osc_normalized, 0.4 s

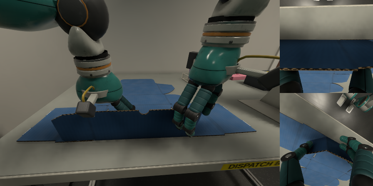R 392 -125 914, 7 0 -100, -60 80 -4, 71, tips 0 -45 145, 12 43 146, -12 43 146. L 412 79 868, 10 -1 -99, 0 100 -1, 126, tips 0 72 145, 12 -71 147, -12 -70 147. Base. Head 0 25. Camera 199 0 1063, 91 0 -42, 0 -100 0

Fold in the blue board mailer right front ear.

[0.037, 0.042, -0.007, -0.020, -0.003, 0.279, -0.03, 0.000, 0.010, -0.011, 0.000, -0.010, -0.015, 0.000, -0.010, -0.013, 0.000, 0.000, 0.000, 0.000, 0.000, 0.000, -0.76, 0.000, -0.007, 0.000, 0.000, 0.006, -0.002, 0.000, 0.000, 0.000, 0.000, 0.000, 0.000, 0.000, 0.000]
